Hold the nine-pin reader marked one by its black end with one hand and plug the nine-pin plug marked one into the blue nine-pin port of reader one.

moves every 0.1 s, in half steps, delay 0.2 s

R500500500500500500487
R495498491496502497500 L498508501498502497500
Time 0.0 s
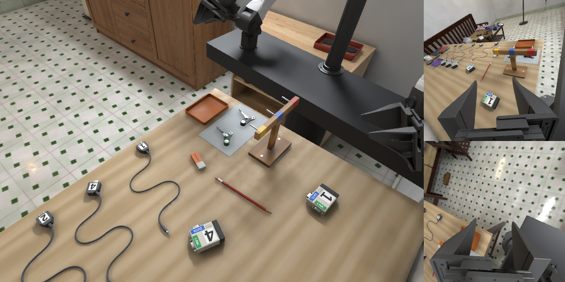C548 R491611485451586486540536585075 L583609356411542515523516596075

R490496478491504496500 L497518504494504490500
R480494456484508493500 L497534506488506479500
R469490440476512490500 L495548507482508471500
R460490424472514486500 L494558506477508467500
R456492417471514484500 L497560502473506464500
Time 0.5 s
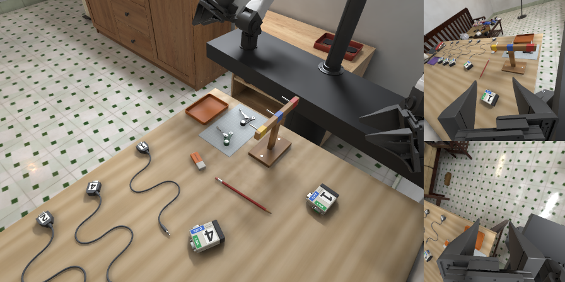C548 R489611481454587483544539581062 L583612357415550515528518594075

R456496412470514483500 L498558497470504466500
R457502410471516482500 L498558492468500467500
R458506409473516481500 L496556489466498471500
R459508411473516481500 L497556486465496474500
R458510411472514479500 L496552481462496478500
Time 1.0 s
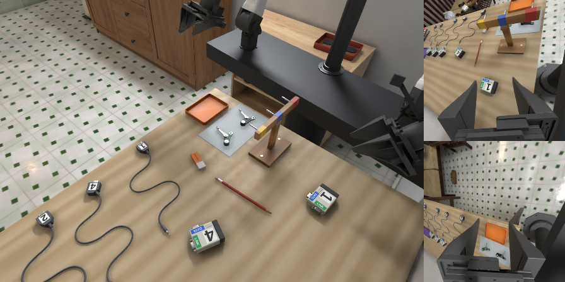C548 R479610463462587469558548566062 L582625357431572506538529588075

R454514409474514478500 L495550478460496481500
R455518406474514478500 L496536480457510485500
R453522407476516477500 L498520488454532487500
R456524408477514476500 L499506494446560485500
R456526405476514474500 L501504502436584480500
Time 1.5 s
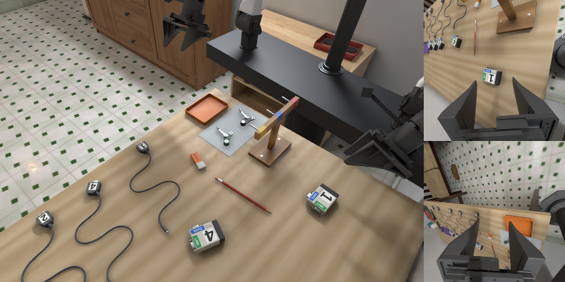C548 R470613444471585456572549549062 L581635353442580484545548575075

R458528404476514474500 L499500498428600478500
R461532405478514473500 L498498497424604478500
R464536406480512472500 L498498497423606477500
R466540407481512470500 L498498497423606477500
R469544407481512470500 L498498497428598478500
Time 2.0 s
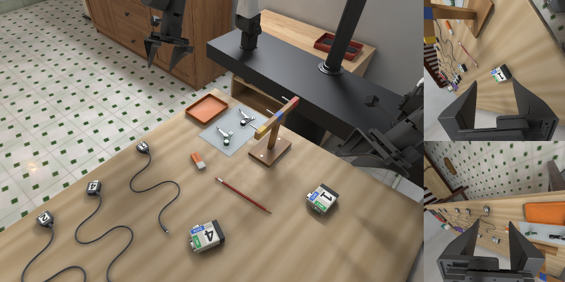C548 R461619424482581444585541532062 L582636353443580482581559503075

R469548407481512470500 L498498497438586479500
R469552407482512469500 L498506492446560482500
R468556410485510469500 L497518483453530485500
R472558413484510468500 L495526475454508491500
R477560417484510468500 L492530473455498493500
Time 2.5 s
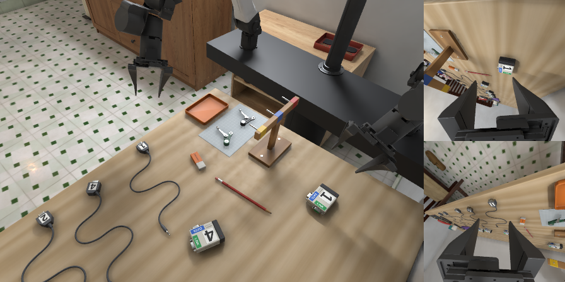C548 R454629405494575434595525519062 L581637352444580480567530432075

R483562425487508468500 L493528474457496497500
R486562437490506474500 L492526477463496500500
R489554451493504479500 L496526484470496500500
R494544469495502487500 L497528490479496500500
R498530480498502492500 L497522495488498500500
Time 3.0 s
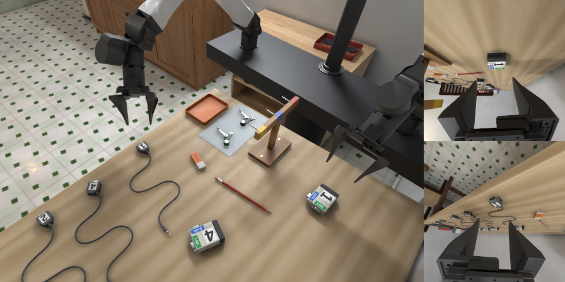C548 R449641389505568427599505511062 L580642347446572456568505427075

hold
hold
hold
R501506493497498499500 L503506501
R507522487496494500500 L500524496498498497500
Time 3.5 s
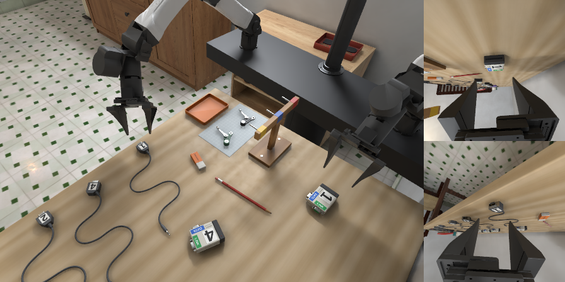C548 R448646386507568427599500510062 L579645346447568450569501427075

R514540481494490501500 L496544489
R511552478492488502500 L493562483500498496500
R511554478493490504500 L491566484500498496500
R504546479495494503500 L490558487
R501532481 L493548492
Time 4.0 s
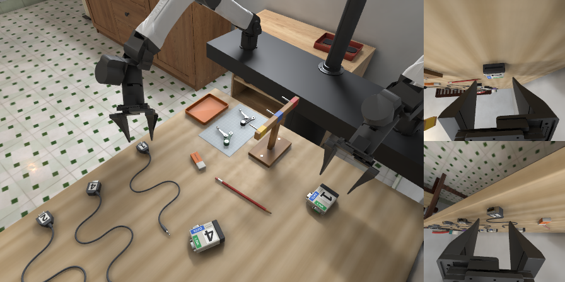C548 R449651383510565424599502515062 L578653344449570450569499428075

R499524487498498501500 L498532492500500500500
R499518489 L501520493
R498512492
hold
hold
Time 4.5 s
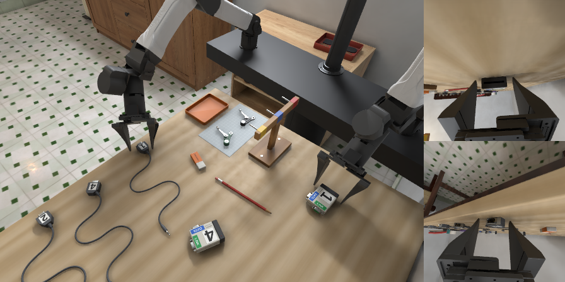C548 R449657381510563423599504516062 L576660342449570450570499428075

R503510496500500500460 L502502499500500500460
R503510496500500500460 L500502500500500500460
R503512498500500500460 L500502500500500500460
L500502500500500500460
L500502500500502500490
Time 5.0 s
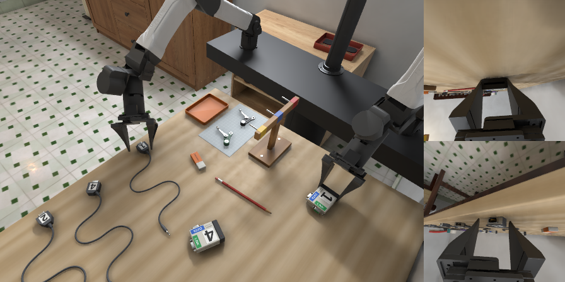C548 R449656380510563423599505516062 L576661342449570449570499428050

R506512499501500497460 L502502499500500500490
R504512500501500497490 L500502500500500500490
R506512499502498499490
R508510498502498499490
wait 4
R511494503503496498500
R518480508503490498500
